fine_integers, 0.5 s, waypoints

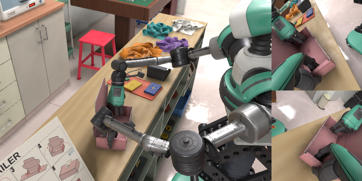R 537 -83 26, 1 -21 -98, -3 98 -21, 4, tips 16 38 122, 23 57 124, 6 57 123, -10 43 56, -22 42 51. L 544 126 28, 1 15 -99, 6 99 15, 4, tips 16 -39 123, 24 -58 124, 6 -57 123, -10 -43 56, -22 -42 51. Base. Camera 410 885 873, 5 -80 -59, -99 -10 5
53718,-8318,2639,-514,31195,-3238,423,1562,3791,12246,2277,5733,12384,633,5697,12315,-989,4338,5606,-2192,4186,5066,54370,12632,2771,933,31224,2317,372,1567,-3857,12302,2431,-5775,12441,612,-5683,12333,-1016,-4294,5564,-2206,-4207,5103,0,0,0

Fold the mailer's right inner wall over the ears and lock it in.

53718,-8318,2239,-601,31468,114,0,1524,5026,11817,2267,5538,12274,680,5587,12341,-997,4316,5588,-2147,4141,5136,54207,12501,2567,980,31242,2330,0,1907,-6835,10724,2202,-4655,12016,507,-4467,11750,-1023,-4292,5527,-2117,-4162,5146,-18,-5,-1
